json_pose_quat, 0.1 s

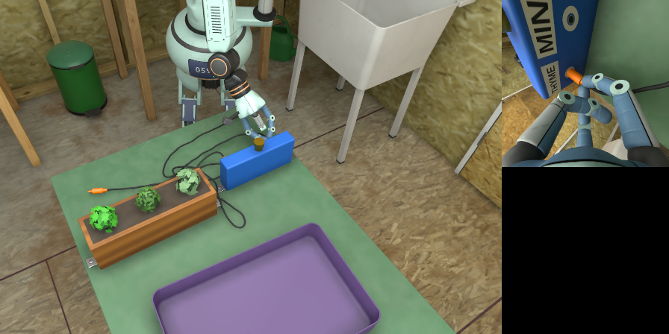R 463 196 853, 41 52 -75, -85 -9 -53, 13, tips 0 28 102, 10 -3 143, -4 0 141. Base. Camera 1307 81 1723, -64 5 -77, 3 100 4
{"arm": {"position": [0.463, 0.196, 0.853], "rotation": [0.355, -0.738, 0.573, -0.002], "gripper": 0.013, "thumb": [0.000, 0.028, 0.102], "index": [0.010, -0.003, 0.143], "middle": [-0.004, 0.000, 0.141]}, "base": [0.000, 0.000, 0.000]}

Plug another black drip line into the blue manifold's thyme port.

{"arm": {"position": [0.460, 0.195, 0.852], "rotation": [0.354, -0.739, 0.573, -0.001], "gripper": 0.021, "index": [0.018, 0.001, 0.142], "middle": [-0.014, 0.005, 0.143]}}
